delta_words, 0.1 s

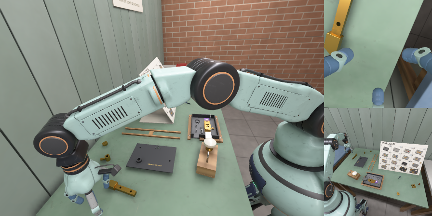R -230 445 250, 1 100 1, -43 1 -90, 73, tips 0 -45 147, 39 22 147, -38 22 147. Base. Camera 524, -3 49 87, 100 6 0

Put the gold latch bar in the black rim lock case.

R left 1 up 4 away 22 cw 15 open 1t500500500i500500500m500501500
